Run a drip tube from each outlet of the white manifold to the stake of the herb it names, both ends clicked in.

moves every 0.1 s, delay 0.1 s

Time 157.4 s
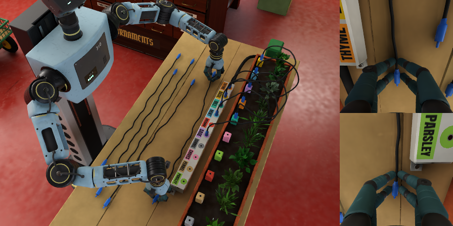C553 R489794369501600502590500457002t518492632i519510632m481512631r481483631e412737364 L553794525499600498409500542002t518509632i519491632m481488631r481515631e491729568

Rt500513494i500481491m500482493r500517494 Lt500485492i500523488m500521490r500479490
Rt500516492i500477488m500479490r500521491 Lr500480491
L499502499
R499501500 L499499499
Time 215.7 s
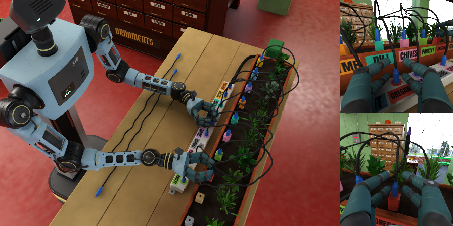C553 R535758378597497476476492403026t518478631i519520631m481521631r481479631e405764393 L544781449565497424424506435025t519521631i519480631m481479631r481520631e436771513

Ri500499500
Rt500501501m500499500
Rt500502501
R497499500t500503501m500498500 L498499501
R494498500500499501500m500498500 L496498503501500500500
R486497502501498503500t500502500m500497500 L493497508503501500500
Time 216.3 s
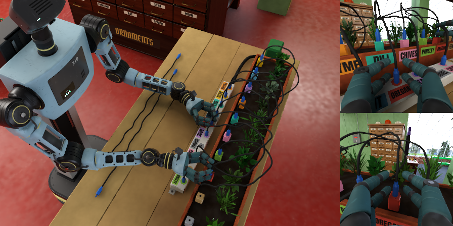C553 R535758378597497477476492403024t519479631i519519631m481522631r481480631e405764393 L544781449565497424424506435023t519520631i519480631m481480631r481520631e436771513

R476495504501497505500 L489495513507502500500
R463493508501495508500t500501500 L486493517511503500500
R451491512502493511500m500499500e462496444 L485491517514504500500
R443490515502491514500 L486489516516505500500
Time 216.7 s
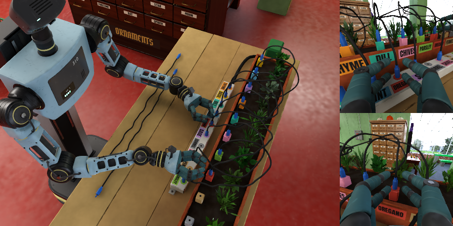C553 R528757379598502479479492402023t519480631i519519631m481520631r481480631e398765384 L541780453563503423423510437023t519520631i519480631m481480631r481520631e434771521

R439491516503489516500 L487487515518505500500
R441493516502489517500 L489486517519506500500e515475549
R447495516502488517500 L491486523520506500500
R456499515502488518500 L492486531521506500500
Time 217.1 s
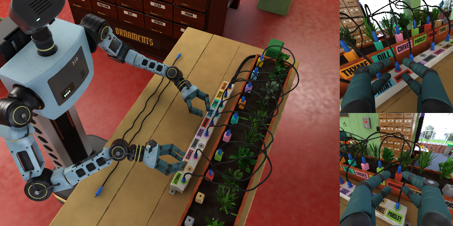C553 R506754384597522492493492401022t519481631i519519631m481519631r481480631e385761365 L536776459558522422419524447023t519520631i519480631m481480631r481520631e437764538

R465503513503488519500 L494485539522506501500
R471506512503488519500e495473471 L494484544523507501500
R474508512502488519500e498474474 L494484546523507501500
R475508511501488518500 L494486547522507501500
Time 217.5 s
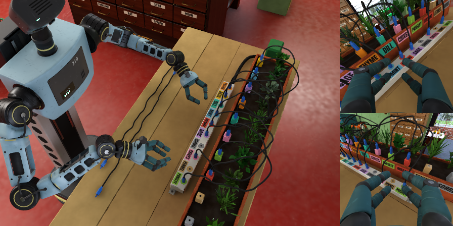C553 R494756390590543506509495400022t519481631i519519631m481519631r481480631e379753353 L534772473552543426415535461023t519520631i519481631m481480631r481520631e440754552

R476508511499487518500 L494488547521507502500
R476507511497486517500 L495491547520508503500
R476506511494486517500 L495493547519509504500
R476505511491485516500 L495496547518509506500
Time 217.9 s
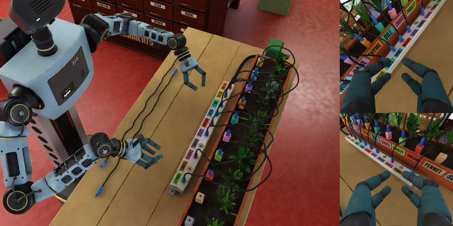C553 R485759394577561517524497403022t519481631i519519631m481519631r481480631e379746347 L532768489545561435411541478023t519520631i519481631m481480631r481520631e441742562

R477505511490485515500 L495497547517509506500
R477504511489484515500 L495498547517509506500
R477505512489484515500 L495498547517510506500
R477505512489484515500 L494499547517510507500
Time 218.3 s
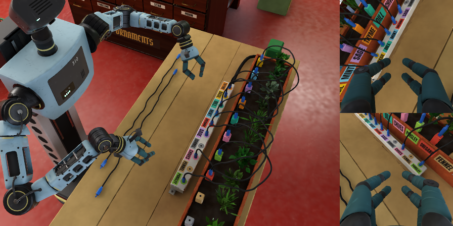C553 R477762398561576521542491410022t519481631i519519631m481519631r481480631e382742344 L530768505533576445407537495023t519520631i519481631m481480631r481520631e442735566

R477506512489485515500 L494498547517509507500
R477505512490485515500 L494499548517509507500
R477505512490485515500 L495499547517509506500
R477505512490485515500 L495499547517509506500
